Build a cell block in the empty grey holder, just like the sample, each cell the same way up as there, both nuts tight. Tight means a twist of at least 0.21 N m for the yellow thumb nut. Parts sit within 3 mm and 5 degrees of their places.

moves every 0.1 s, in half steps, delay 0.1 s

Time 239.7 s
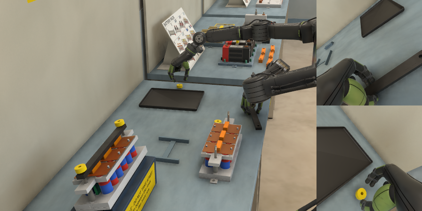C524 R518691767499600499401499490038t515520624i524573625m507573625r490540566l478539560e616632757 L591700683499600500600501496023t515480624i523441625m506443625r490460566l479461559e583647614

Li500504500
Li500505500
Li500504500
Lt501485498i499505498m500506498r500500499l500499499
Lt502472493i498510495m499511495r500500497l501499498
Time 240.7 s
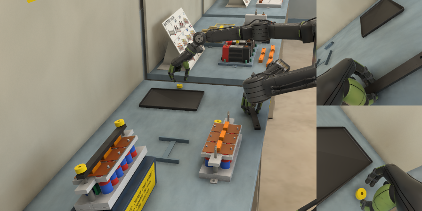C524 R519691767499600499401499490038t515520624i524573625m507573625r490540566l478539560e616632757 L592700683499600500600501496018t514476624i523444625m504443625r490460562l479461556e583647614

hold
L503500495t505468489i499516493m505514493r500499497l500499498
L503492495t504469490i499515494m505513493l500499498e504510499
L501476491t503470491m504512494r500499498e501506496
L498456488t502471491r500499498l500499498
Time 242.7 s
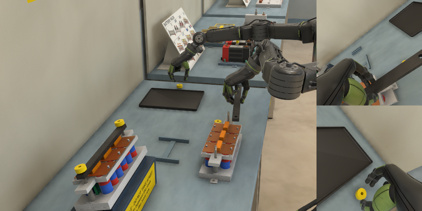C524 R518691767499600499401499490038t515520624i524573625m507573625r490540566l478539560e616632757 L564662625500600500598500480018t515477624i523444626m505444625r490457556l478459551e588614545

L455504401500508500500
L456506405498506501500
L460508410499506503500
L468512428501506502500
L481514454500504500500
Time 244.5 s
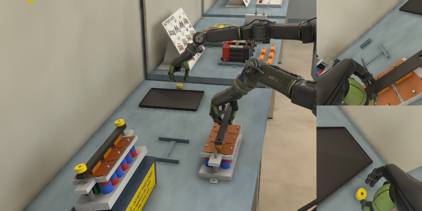C524 R518691767499600499401499490038t515520624i524573625m507573625r490540566l478539560e616632757 L550667595499600500596501472018t515477624i523444626m505444625r490457556l478459551e612619521

L496502501
L495504504501502504500
L495506504502502506500
L496508501
L500508500
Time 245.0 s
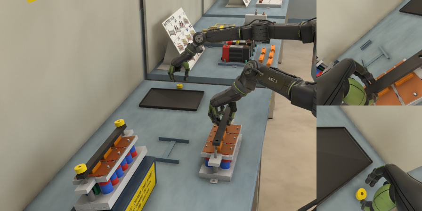C524 R518691767499600499401499490038t515520624i524573625m507573625r490540566l478539560e616632757 L549668596497600501596503471018t515477624i523444626m505444625r490457556l478459551e612620522

L500508500
L502510499
L502514499
L503516501
L503516501
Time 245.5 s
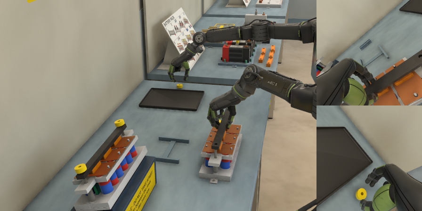C524 R518691767499600499401499490038t515520624i524573625m507573625r490540566l478539560e616632757 L548671596496600501596504471018t515477624i523444626m505444625r490457556l478459551e612621522

L502514499
L502512499
L502508499
Lt501474492i498514494
L502500499
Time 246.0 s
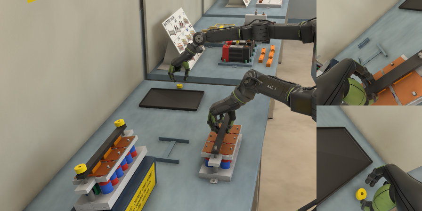C524 R518691767499600499401499490038t515520624i524573625m507573625r490540566l478539560e616632757 L548676596496600501596504471018t515477624i523444626m505444625r490457556l478459551e612623522

hold
hold
R502506499502500499500 Lt501480495i497510496m500509496
R502516499 Lt500493499i499504499m500503499
R502528499 Lt500501500i500499500m500499500
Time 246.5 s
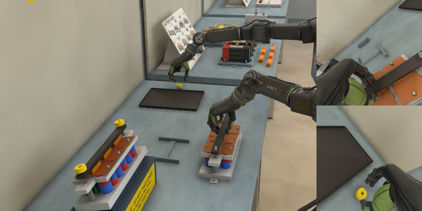C524 R518692767499600500401499490038t515520624i524573625m507573625r490540566l478539560e616633757 L548676596496600501596504472019t514477624i524444626m506443625r490457556l478459551e611623522

R500534500 Lt500503500i501497500m500497500
R500526500 L504498499t500505500i500495500m500495500
R502514499t500507500i500495500m500494500 L504496499t500506499i500486499m500486499r500502504l500501504
R502504499t500512500i500489500m500488500 L502488499t501502500i499488500m500489500r500501503l500501503e499490498
R504500499i500489500 L502476499t501496500i499492500r500502507l501502506
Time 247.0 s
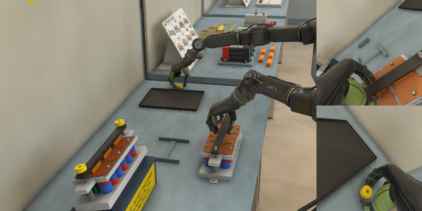C524 R518699768499600500401499490032t515523625i524571625m507570625r490540566l478539560e614636754 L548676596496600501596504471034t514483624i524434626m506434625r490458558l478459553e612623522

Rt501508498i500497499m499496498r500500499l500500499 L502460499t500493500m501499500r500501504l500500503
Rt502520493i499494497m499494496r500500497l500500497 L502446499t500494500i500501500r500500504l500500503
Rt504529488i498490496m499489494l501500497 L502450499r500500502l500500502
Rt503528489i498487496r500500497 L502464499r500500502
Rt503527489i498485495m499486494r500500497l501501498 L502480499
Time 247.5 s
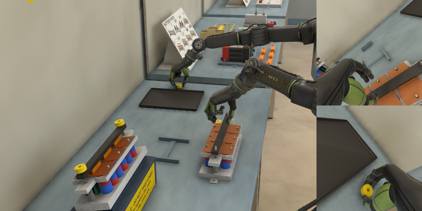C524 R518699768499600500401499490022t515530624i524567625m506566625r490540564l478539557e614636754 L548666596496600501596504471032t515477624i524430626m506430625r490459563l478460557e612619522

Ri498484495l501501498 Lr500500502l501500501
Rm500485494r500500497l500500498 Lr500501501
Rr500500497l500500498 Lr500501501
Ll500501501
Rt502527489r500501497l500501498 L502498499
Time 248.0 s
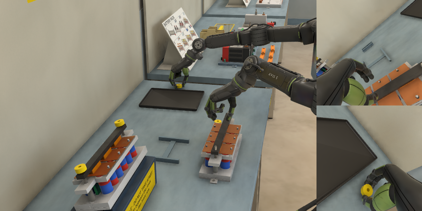C524 R518699768499600500401499490021t515531624i524567625m506566625r490540559l479540554e614636754 L548663596496600501596504471031t515477624i524430626m507430625r490460566l479460559e612619522

hold
hold
Rm499486494r500501499l500501498
hold
R502498499
Rt503526489i497486495r499502499
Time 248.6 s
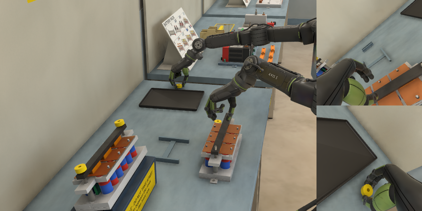C524 R518699768499600500401499490021t515531624i524567625m506566625r490541557l478542551e614636754 L548663596496600501596504471031t515477624i524430626m507430625r490460566l479461560e612619522

hold
hold
R504488499 L492492488
R503478497 L480486471
R507468483 L462476449499502498500
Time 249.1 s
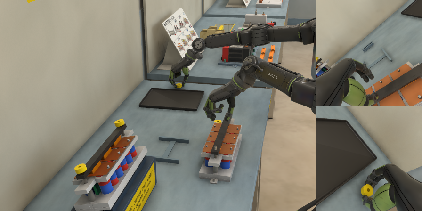C524 R518699768499600500401499490021t515530623i523567625m506566625r490543556l478542551e614636754 L547663595496600501596504471031t515477624i524430626m507430625r490460566l479461560e612619522

R513462462500498500500 L446468432499502496500
R522464438 L438464421501502496500
R528470413499496498500 L441466423501502496500
R533474401499496498500 L457474440
R533476396500496500500e515476514 L474482464e494490506
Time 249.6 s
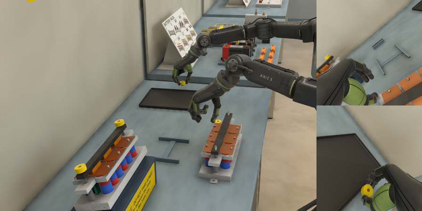C524 R523690752500600500401500488021t515530623i523567625m506566625r490543556l478542551e621631761 L532655576500600501595500470031t515477624i524430626m507430625r490460566l479461560e614617520

R533478396500496500500e504478507 L488490483498500501500
R533476396499496498500e496484499
R533476396497496499500e492488496
R533476396498494501500
R533478396
